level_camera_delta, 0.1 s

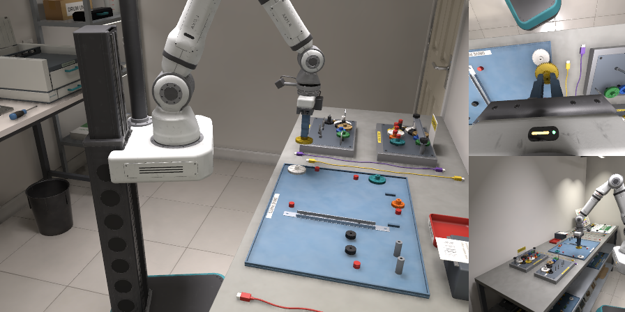R 216 481 1216, -1 100 -1, 28 1 96, 13. Base. Camera 615, 0 42 91, 100 0 0

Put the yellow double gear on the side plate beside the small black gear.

R520501549501500500487 B500500500
